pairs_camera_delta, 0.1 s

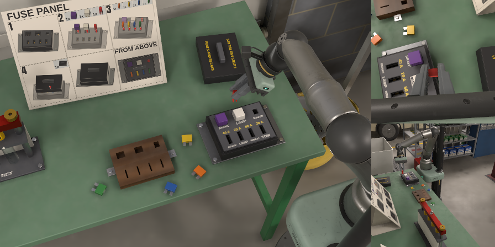R 139 -88 1476, -58 49 66, -14 -85 50, 15. Camera 2161, 2 -52 -86

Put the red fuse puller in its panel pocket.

position x=+45 y=+11 z=+1 rotation rx=-0.4 ry=-4.1 rz=-6.5 grip=-15
